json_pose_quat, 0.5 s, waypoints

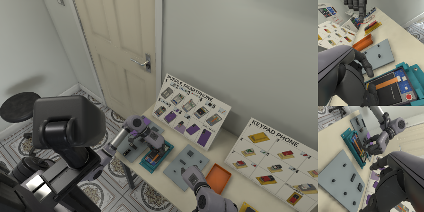R 482 -162 142, 57 3 -82, 8 99 8, 72, tips 15 -13 123, 26 105 125, 5 44 74, -11 40 66, -27 38 59. L 502 68 48, 0 -21 -98, -20 96 -21, 5, tips 15 -32 109, 22 -60 110, 5 -44 74, -11 -40 66, -27 -37 59. Base. Camera 131 -240 1021, 50 41 -76, 64 -77 1
{"right": {"position": [0.482, -0.162, 0.142], "rotation": [0.300, 0.049, 0.952, 0.029], "gripper": 0.072, "thumb": [0.015, -0.013, 0.123], "index": [0.026, 0.105, 0.125], "middle": [0.005, 0.044, 0.074], "ring": [-0.011, 0.040, 0.066], "little": [-0.027, 0.038, 0.059]}, "left": {"position": [0.502, 0.068, 0.048], "rotation": [0.008, 0.098, -0.989, 0.106], "gripper": 0.005, "thumb": [0.015, -0.032, 0.109], "index": [0.022, -0.060, 0.110], "middle": [0.005, -0.044, 0.074], "ring": [-0.011, -0.040, 0.066], "little": [-0.027, -0.037, 0.059]}, "base": [0.000, 0.000, 0.000]}

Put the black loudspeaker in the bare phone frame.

{"right": {"gripper": 0.071, "thumb": [0.016, -0.012, 0.122], "index": [0.026, 0.104, 0.125], "ring": [-0.012, 0.040, 0.065], "little": [-0.027, 0.038, 0.060]}, "left": {"position": [0.494, 0.100, 0.060], "rotation": [0.007, 0.088, -0.993, 0.083], "gripper": 0.018, "thumb": [0.015, -0.022, 0.109], "index": [0.023, -0.071, 0.110]}}
